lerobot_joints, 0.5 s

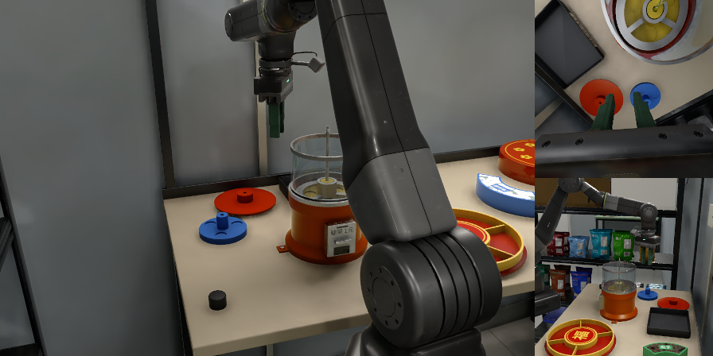R joints 46 41 60 0 78 -53, 422 -472 1030, 1 0 -100, -11 99 0, 26. Torso joints 437. Camera 35 536 1364, 35 -86 -38, -93 -37 -3
{"j1.pos": 46.3, "j2.pos": 41.0, "j3.pos": 60.3, "j4.pos": 0.2, "j5.pos": 78.2, "j6.pos": -52.5, "grip.pos": 24, "t1.pos": 436.7}

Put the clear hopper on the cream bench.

{"j1.pos": 48.8, "j2.pos": 26.6, "j3.pos": 71.5, "j4.pos": -0.3, "j5.pos": 82.0, "j6.pos": -71.0, "grip.pos": 24, "t1.pos": 436.7}
